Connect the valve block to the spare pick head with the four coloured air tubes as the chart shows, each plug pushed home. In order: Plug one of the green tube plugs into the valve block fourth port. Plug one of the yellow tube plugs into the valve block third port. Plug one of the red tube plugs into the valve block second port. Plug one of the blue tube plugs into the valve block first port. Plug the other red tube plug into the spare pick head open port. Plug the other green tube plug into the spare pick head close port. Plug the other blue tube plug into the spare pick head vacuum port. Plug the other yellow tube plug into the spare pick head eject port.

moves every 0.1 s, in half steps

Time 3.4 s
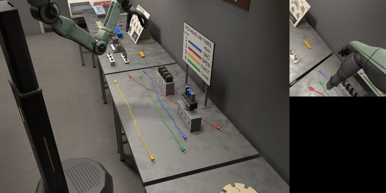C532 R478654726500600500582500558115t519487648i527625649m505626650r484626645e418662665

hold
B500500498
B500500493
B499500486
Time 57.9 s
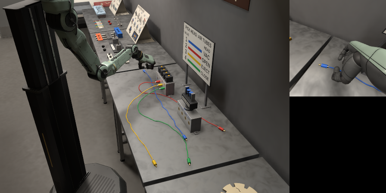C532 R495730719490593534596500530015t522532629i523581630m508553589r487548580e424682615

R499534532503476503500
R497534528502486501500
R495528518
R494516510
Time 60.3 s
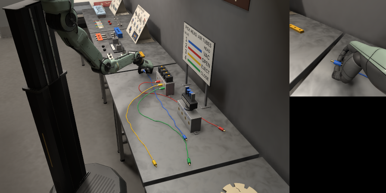C532 R491745730485593534591500541008t523536628i524574631m508553589r487548580e429677624

Rt499502500i500495500
Rt499503500i500495500
Rt499503500i500500501
Rt500501500i501498499r500500499
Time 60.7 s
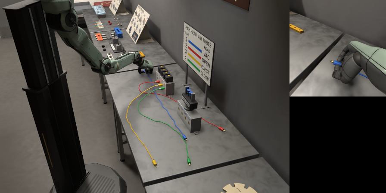C532 R491745730485593534591500541004t523538628i524570631m508553589r487548580e429677624

Rt500504498i501495497m500500496r500500497
Rt500507497i501492496r500500496
R499500498m500500496r500500496
R499490498t501508497i502492496m500500496r500500496
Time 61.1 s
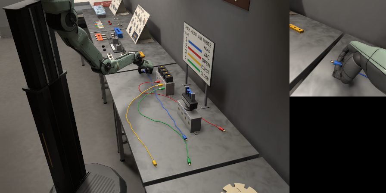C532 R491746730485593534591500541002t522539628i524569630m508553585r487548576e428677623

R500476500t501506498i501493497m500500496r500500497
R502468499t501503500i501496499m500500496r500500497
R499474498m500500496r500501497
R500486500t500503499m500500496r500501497
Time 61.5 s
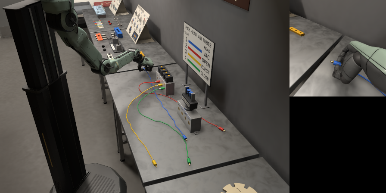C532 R491740730485593534591500541003t523539629i525569631m508553580r487549572e428677622

Ri500496498r500501497
Rm500501498r500501498
hold
hold
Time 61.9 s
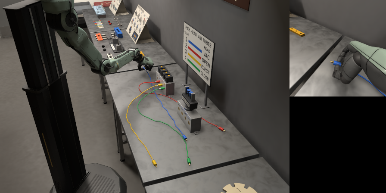C532 R491740730485593534591500541003t522539628i524569631m508554577r487550569e428677623

R499490496500502500500
R496482493500506500500
R492480486499516498500
R489478476499524498500
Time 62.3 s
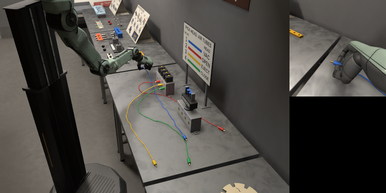C532 R491737728487593535594500535003t522539628i524569631m508554577r487550569e426679621

R485474469499530498500r499501499
R483472463497534497500t501505498i501495497
R482474459497536497500t501506498i501494497m500500499
R482476457497536497500t501507497
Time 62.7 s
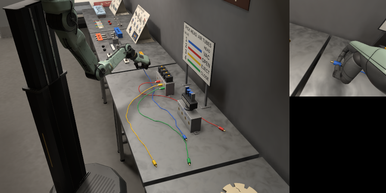C532 R488731720498593536599498511003t522539628i524569631m508554577r486551568e419683616

R482476457497536497500t501508497i501493496
R482476457497536497500i502492496
R484478457497536497500
R486480456495536497500t502509497i502491496
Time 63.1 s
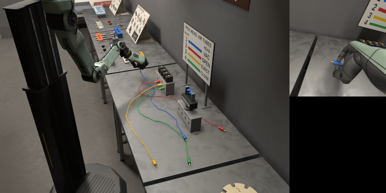C532 R484725710510593534598495483002t522539628i525568631m508554576r486551568e414685614

R488484458496538499500
R492486459498538499500
R497490459497536497500
R499496461495536497500
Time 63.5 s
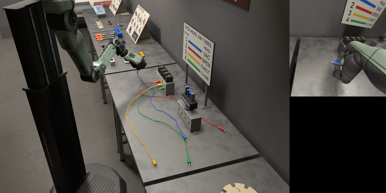C532 R483722701521594528590493456002t523540628i525568631m508554576r486551568e412685614

R506500461495536497500
R510504462495538497500
R515510465497538497500
R519514463497536497500
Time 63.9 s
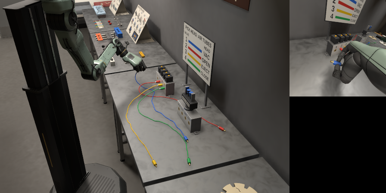C532 R486723692530593519573490433002t523540628i525568631m508554576r486551568e413683618

R523518462495536497500
R525518464495536497500t502508497
R526520466497536497500t502509496i501491495
R526522468497536497500
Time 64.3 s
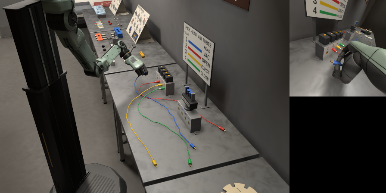C532 R491727683537593508552487416002t523540628i525568631m508554576r486551568e418680623

R527522470498536499500
R530520473498536499500
R536520481497530497500
R541520490498524499500
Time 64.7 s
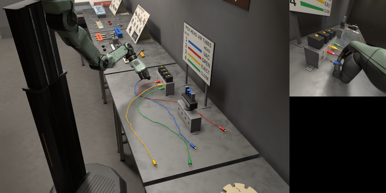C532 R498732677539592496528484405002t523540628i525568631m508554576r486551568e425673631

R537516498500514500500
R528508504500504500500
R513502502
hold
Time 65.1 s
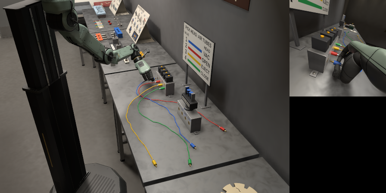C532 R505735677539592493521483404002t523540628i525568631m508554576r486551568e431666637

Rt501507497i501492496
R500500500t501504498i501495497r500501499
Rt501504499i501496498
Rr501500500
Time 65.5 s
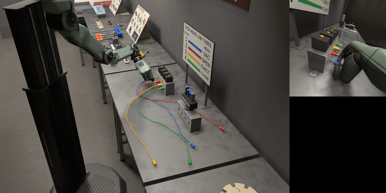C532 R505735677539592493522484404003t524539628i525568631m508554576r486552567e431667637

Rt500504499m500500501
Rr500499501
hold
hold
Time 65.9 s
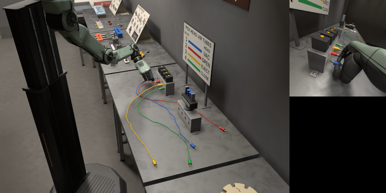C532 R505735677539592493522484404003t523539629i525569631m508554577r486551568e431667637

R502500501
R507500504
R509500504
R509500502
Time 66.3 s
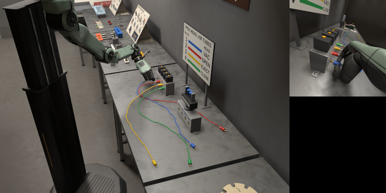C532 R506735678539592493522484404003t523539629i525569631m508554577r486551568e432665638

R506500500
R507498502
R507498502
hold
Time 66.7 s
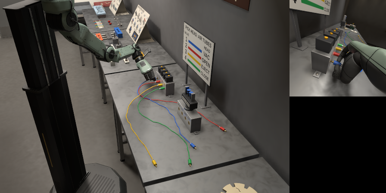C532 R508735678539592493522484404003t523539629i525569631m508554577r486551568e434663639

R504500501
R504500501
hold
Rt501506498i501495497
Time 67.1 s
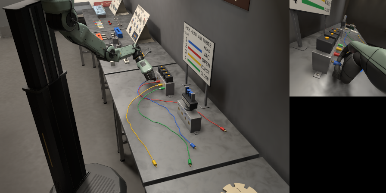C532 R508735678539592493522484404003t523539629i525569631m508554577r486551568e434663640

Ri501494497m500500499
Rt501507497i501493496r500501500
Rt502510496i502490495
R504500501t502516493i503485492m500500501r500500501
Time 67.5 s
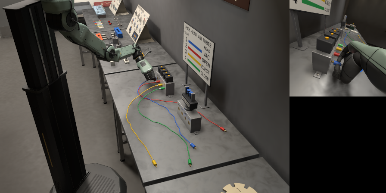C532 R508735678539592493522484404002t523539628i525568631m508554576r486552568e434663640

R509500504t503519491i504482489
R512498505i503481488r500500499
R512498507t503519491i502480488m500500499
R509500504
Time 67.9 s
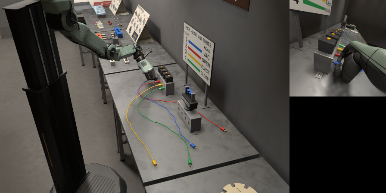C532 R509735679539592493522483404001t522541628i524568631m508554577r486552568e436661641

R509498504
R510498506
R512500507
R514500506
